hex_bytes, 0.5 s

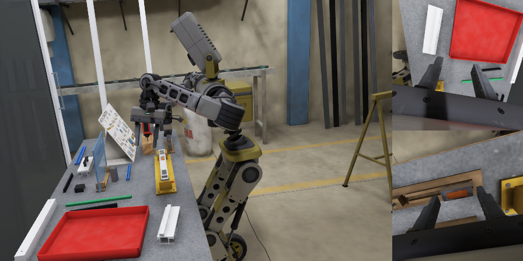R -211 642 1818, 1 100 0, 14 0 -99, 64. L -204 374 1065, -18 97 -16, -98 -18 5, 50. Base. Camera 1436, -2 31 95, 100 8 0

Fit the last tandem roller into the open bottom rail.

8018028788008008006BB8008008008008008008C0800800800
